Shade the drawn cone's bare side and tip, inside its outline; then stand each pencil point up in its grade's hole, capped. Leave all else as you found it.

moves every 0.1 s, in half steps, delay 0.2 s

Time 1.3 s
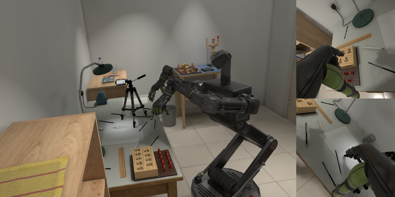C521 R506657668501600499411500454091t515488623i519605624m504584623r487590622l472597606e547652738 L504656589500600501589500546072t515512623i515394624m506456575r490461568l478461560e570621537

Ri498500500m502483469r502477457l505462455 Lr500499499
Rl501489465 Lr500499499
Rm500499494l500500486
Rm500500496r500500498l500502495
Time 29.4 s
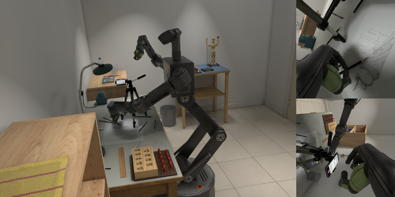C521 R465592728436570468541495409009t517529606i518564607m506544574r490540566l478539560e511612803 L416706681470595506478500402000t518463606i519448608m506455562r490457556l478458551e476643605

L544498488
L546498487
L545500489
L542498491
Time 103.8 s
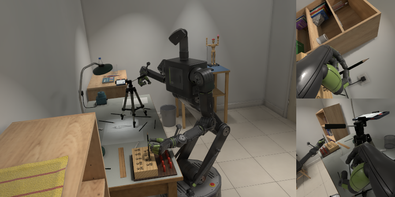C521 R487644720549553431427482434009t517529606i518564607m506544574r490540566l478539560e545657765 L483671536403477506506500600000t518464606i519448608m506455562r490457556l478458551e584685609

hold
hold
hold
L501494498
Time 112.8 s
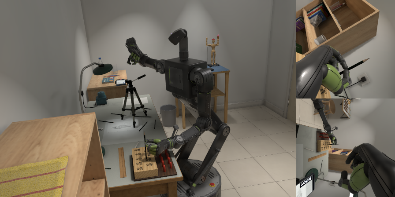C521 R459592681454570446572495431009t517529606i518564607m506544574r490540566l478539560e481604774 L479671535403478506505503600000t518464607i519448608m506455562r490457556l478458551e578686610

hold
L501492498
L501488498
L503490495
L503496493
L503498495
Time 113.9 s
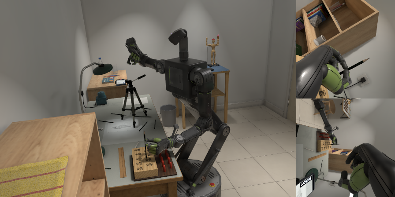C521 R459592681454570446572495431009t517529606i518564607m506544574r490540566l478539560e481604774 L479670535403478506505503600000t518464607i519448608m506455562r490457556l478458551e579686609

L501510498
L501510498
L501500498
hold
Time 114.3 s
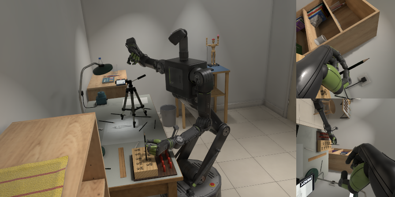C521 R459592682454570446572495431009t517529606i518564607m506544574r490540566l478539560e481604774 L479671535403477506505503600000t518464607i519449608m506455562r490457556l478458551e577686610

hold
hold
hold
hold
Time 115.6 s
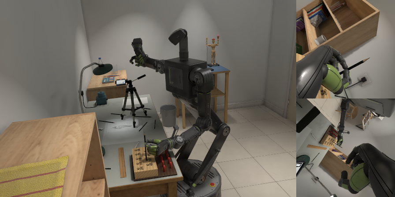C521 R465591676439541433579538452009t517529606i518564607m506544574r490540566l478539560e481603775 L479671535403478506505503600000t518464607i519448608m506455562r490457556l478458551e578686610

R497494419502458528500
R496492434501466521500
R496492449502474514500
R498496472501484507500
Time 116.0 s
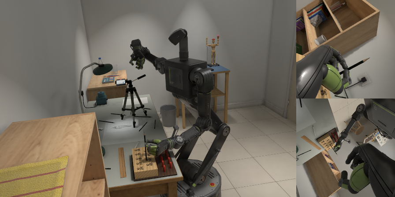C521 R466590657456528415576562481009t517529606i518564607m506544574r490540566l478539560e480579768 L479671534403478506505503600000t518464607i519448608m506455562r490457556l478458551e578686610

R501498489
R503498499
hold
hold
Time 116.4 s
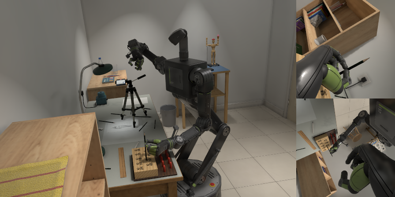C521 R466589652463526411574566488009t517529606i518564607m506544574r490540566l478539560e479575765 L479671534403478506505503600000t518464607i519448608m506455562r490457556l478458551e578686610

hold
L501492498
L503486499
L505490494
L507496490
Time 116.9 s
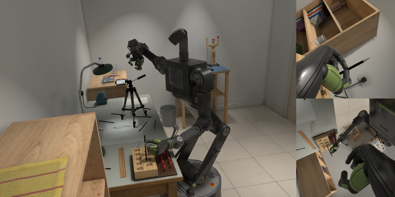C521 R466589652463526411574566488009t517529606i518564607m506544574r490540566l478539560e479576765 L479671534403478506505503600000t518464607i519448608m506455562r490457556l478458551e579686609

L506498492
hold
hold
hold
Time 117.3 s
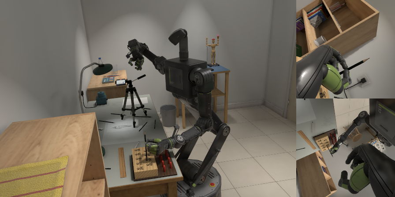C521 R466589652463526411574566488009t517529606i518564607m506544574r490540566l478539560e479576765 L480670533403478506505503600000t518464607i519448608m506455562r490457556l478458551e580686608

L501502498
L500506500
L500510500
L500510500
L500508500
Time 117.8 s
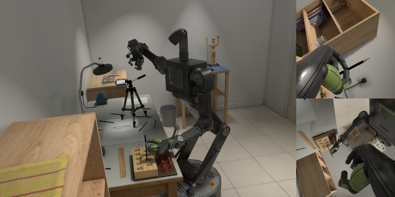C521 R466589652463526411574566488009t517529606i518564607m506544574r490540566l478539560e479576765 L480671533403478506505503600000t518464607i519448608m506455562r490457556l478458551e578686609

L503508499
L503510499
L501510498
L500508500
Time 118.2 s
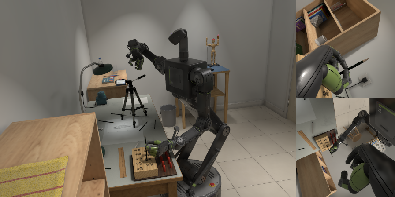C521 R466589652463526411574566488009t517529606i518564607m506544574r490540566l478539560e479576765 L480673533403478506505503600000t518464607i519448608m506455562r490457556l478458551e577686610

L503510499
L503510499
L501508498
L500510500e501500498
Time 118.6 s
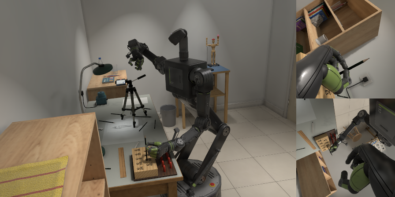C521 R466589652463526411574566488009t517529606i518564607m506544574r490540566l478539560e479576765 L480676533403478506505503600000t518464607i519448608m506455562r490457556l478458551e576686611

L502510501e504500497
L503510499e503500499
L501510498e497500501
L501510498e497500501
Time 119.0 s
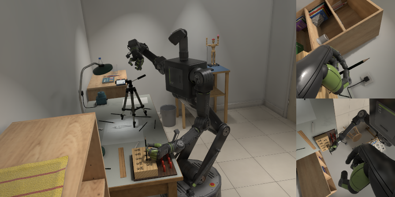C521 R466589652463526411574566488009t517529606i518564607m506544574r490540566l478539560e479576765 L480678533403478506505503600000t518464607i519448608m506455562r490457556l478458551e576686611

L503508499e499500502
L503506499
L500504500
hold
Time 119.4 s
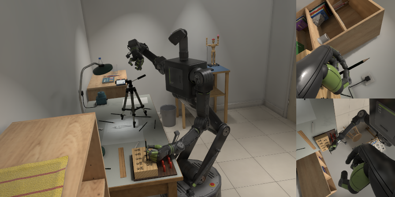C521 R466589652463526411574566488009t517529606i518564607m506544574r490540566l478539560e479576765 L480680533403478506505503600000t518464607i519448608m506455562r490457556l478458551e575686611

hold
L503498499
hold
hold
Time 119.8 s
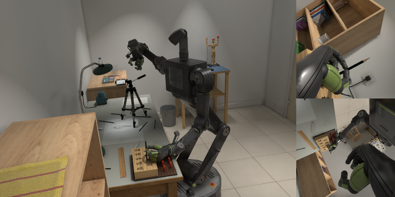C521 R466589652463526411574566488009t517529606i518564607m506544574r490540566l478539560e479576765 L480680533403478506505503600000t518464607i519448608m506455562r490457556l478458551e575686611

hold
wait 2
Lt499495498i501507495
Lt499500500i500501500
Lt500502500i500498500
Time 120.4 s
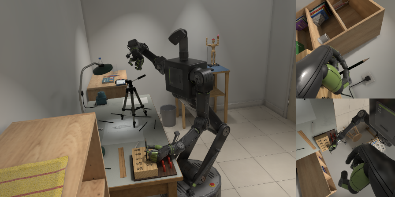C521 R466589652463526411574566488009t517529606i518564607m506544574r490540566l478539560e479576765 L480680533403478506505503600000t518464607i519448608m506455562r490457556l478458551e575686611

Lt500505501i500496499
Lt500509501i499487500m500500502r500501502l500501501
Lt500506500i499489500m500501506r501504504l501503503
Lt500502499i499493500r500501505l500501504
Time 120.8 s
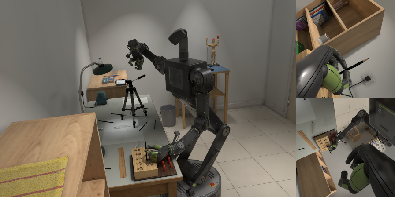C521 R466589652463526411574566488009t517529606i518564607m506544574r490540566l478539560e479576765 L480680533403478506505503600005t518469607i519443607m506455563r490457556l478458551e575686611

Lt500499499m500500506r500501503l501501503
L514490494498502499500m500500506r500499505l500499504
L536470484493508497500l501501504
L556450485480518490500m500501503l501501504
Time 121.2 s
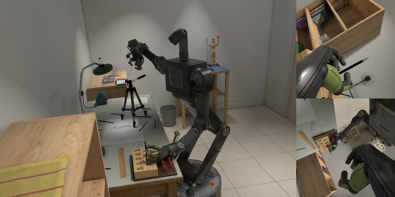C521 R466589652463526411574566488009t517529606i518564607m506544574r490540566l478539560e479576765 L480680533403478506506503600010t518471606i518436608m506456570r490459561l478460555e575686611

L567434490468530484500r500500502
L564428500460538481500m500500501r500501501
L557428510459542478500r500501501
L550432515458542477500r500501501e587430402
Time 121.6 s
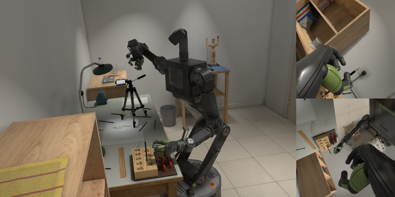C521 R466589652463526411574566488009t517529606i518564607m506544574r490540566l478539560e479576765 L494667532405492529527523594009t518470606i518436608m507457574r490459565l479461559e599680592

L544434519455540478500e569428411
L541434522454540480500e552428421
L539434525454540480500e539426428
L537432529453538482500e530426437
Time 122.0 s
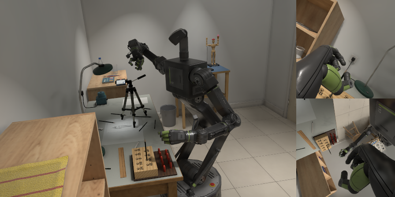C521 R466589652463526411574566488009t517529606i518564607m506544574r490540566l478539560e479576765 L504654537419522555558544569010t518471606i518436608m507456574r490460566l479461560e615665573

L537430533451538486500e524428445
L537428538450536489500
L536424544447532495500
L537422549445532498500
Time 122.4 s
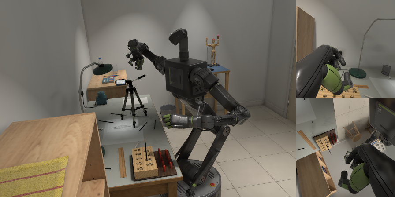C521 R466589652463526411574566488009t517529606i518564607m506544574r490540566l478539560e479576765 L514640544440552561578555531010t518471606i518436608m507456574r490460566l479461560e621649561

L539422548444532502500
L542426547444530502500
L544428543446530501500
L544430541447532499500
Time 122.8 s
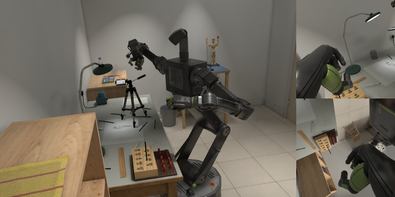C521 R466589652463526411574566488009t517529606i518564607m506544574r490540566l478539560e479576765 L523625553452575545580559487010t518471606i518436608m507456574r490460566l479461560e621641555

L547434540446532496500e493446468
L547440540448526497500e497448474
L542448538455522501500e490460480
L535458533464518501500e488470483
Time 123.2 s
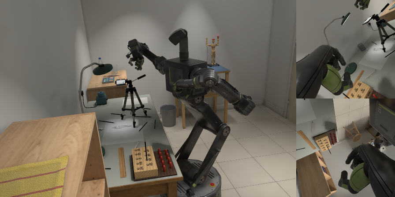C521 R466589652463526411574566488009t517529606i518564607m506544574r490540566l478539560e479576765 L532613560460589524575546452010t518471606i518436608m507456574r490460566l479461560e620633550

L528470525471512501500e496476489
L518480518481508502500e496484494
Le499494497
hold
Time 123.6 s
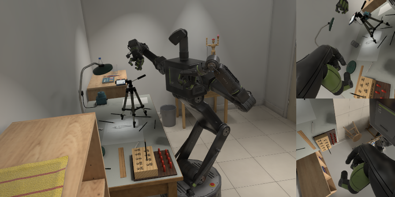C521 R466589652463526411574566488009t517529606i518564607m506544574r490540566l478539560e479576765 L540605566460592503567531433010t518471606i518436608m507456574r490460566l479461560e618626546

hold
hold
hold
hold
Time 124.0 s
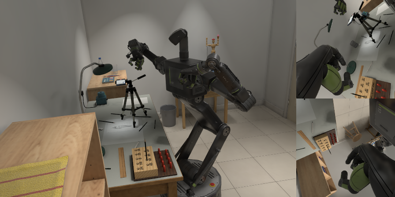C521 R466589652463526411574566488009t517529606i518564607m506544574r490540566l478539560e479576765 L540605566460592503567531433010t518471606i518436608m507456574r490460566l479461560e618625546

L499498502
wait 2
L497498501
hold
L499498502
Re506494501
Re512488503
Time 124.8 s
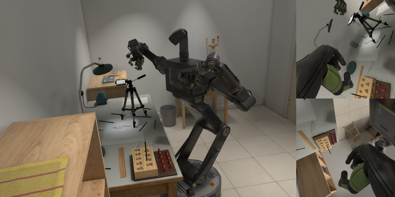C521 R466589652463526411574566488009t517529606i518564607m506544574r490540566l478539560e479576765 L540604566460592504567531433010t518471606i518436608m507456574r490460566l479461560e618625546

R499498502e513486502
R485488508495508493500e510500507
R464472518488518483500
R441462534481530471500
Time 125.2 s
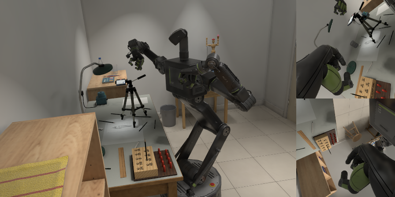C521 R465588652461526411575564486009t517529606i518564607m506544574r490540566l478539560e481574766 L540604566460592504567532433010t518471606i518436608m507456574r490460566l479461560e618625546

R426460549476538462500
R416466559476540457500
R412476567475540455500
R413490571477540451500
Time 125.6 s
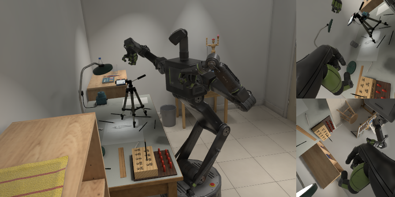C521 R450580662446524419582538457009t517529606i518564607m506544574r490540566l478539560e482586772 L540604566460592504567532433010t518471606i518436608m507456574r490460566l479461560e618625546

R416504573480540450500
R419518572480538448500
R423530572481534447500
R430542566482530445500
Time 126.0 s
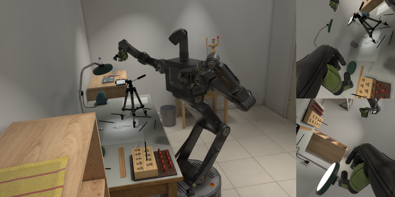C521 R431582679436534432572498431009t517529606i518564607m506544574r490540566l478539560e481604774 L540604567460592504567532433010t518471606i518436608m507456574r490460566l479461560e618625546

R436550560482528445500
R442562552483526443500
R445572545482524440500
R446582538488522446500e513530502
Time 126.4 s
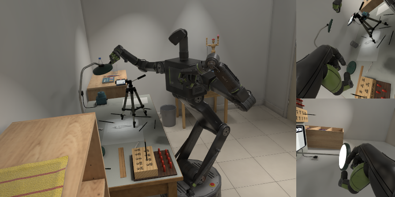C521 R418592691440550438552465422009t517529606i518564607m506544574r490540566l478539560e480616773 L540604567460592504567532433010t518471606i518436608m507456574r490460566l479461560e618625546

R443594535498524454500
R447602528504524460500
R452606521507522463500
R459608516508522464500e501492503
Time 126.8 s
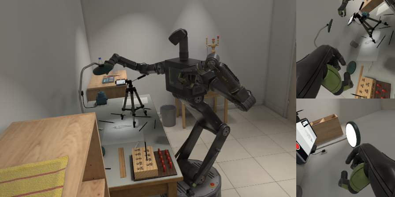C521 R407613700452567443519445419009t517529606i518564607m506544574r490540566l478539560e482624773 L540604567460592504567531433010t518471606i518436608m507456574r490460566l479461560e618625546

R463612511511520463500e496478503
R471614506511518463500e489474499
R475614501513518464500e483494490
R481618498515518465500e477524478
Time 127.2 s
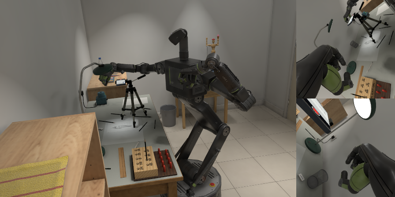C521 R398641704469584455488450414009t517529606i518564607m506544574r490540566l478539560e481621773 L540604567460592503567531433010t518471606i518436608m507456574r490460566l479461560e618625546

R489618490517516464500
R497620483519514465500
R501618479521512466500
R505610476522512468500
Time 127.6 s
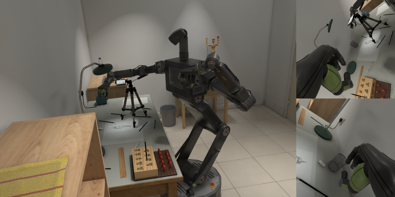C521 R397668701489594468467467412009t517529606i518564607m506544574r490540566l478539560e476628767 L540604567460592503567531433010t518471606i518436608m507456574r490460566l479461560e618625546

R507596477522510473500
R509574482519506478500
R509556486516504485500
R506534492511504492500
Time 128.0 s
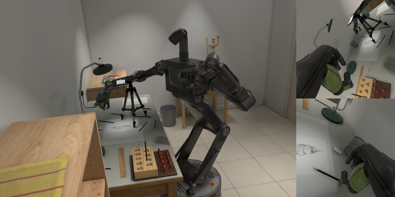C521 R398688697507598482457487411009t517529606i518564607m506544574r490540566l478539560e471635760 L540604567460592504567531433010t518471606i518436608m507456574r490460566l479461560e618625546

hold
hold
hold
R500498500
R500504500
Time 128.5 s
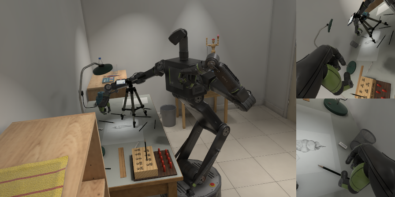C521 R400694695513598488455495411009t517529606i518564607m506544574r490540566l478539560e469638756 L540604566460592504567531433010t518471606i518436608m507456574r490460566l479461560e618625546

R501526498
R501544498
R500548500
R502540501e498512490
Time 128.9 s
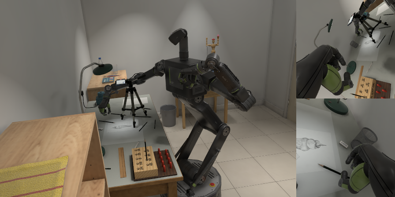C521 R399698695513598488455495411009t517529606i518564607m506544574r490540566l478539560e469639755 L540604566460592504567531433010t518471606i518436608m507456574r490460566l479461560e618625546

R502522501
hold
hold
hold
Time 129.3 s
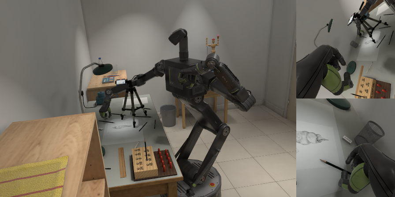C521 R399705695512598488455495411009t517529606i518564607m506544574r490540566l478539560e469642752 L540604566460592504567531433010t518471606i518436608m507456574r490460566l479461560e618625546

hold
hold
R500498500
hold
R500498500
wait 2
R509502495500498500500
R516506490
R519508487500498500500
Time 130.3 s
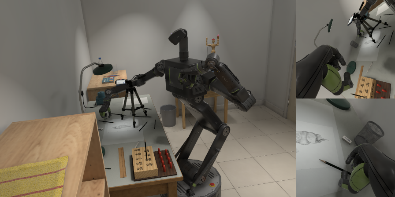C521 R399705695512598488455495411009t517529606i518564607m506544574r490540566l478539560e469642752 L540604566460592504567531433010t518471606i518436608m507456574r490460566l479461560e618625546

R519508487500498500500
R519508487500498500500
R519508489500498500500
hold
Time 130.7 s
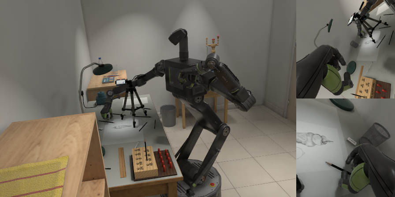C521 R404707692513598488456495410009t517529606i518564607m506544574r490540566l478539560e470643753 L540604566460592504567531433010t518471606i518436608m507456574r490460566l479461560e618625546

hold
R500498500
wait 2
R500502500
R501506498
R501510498
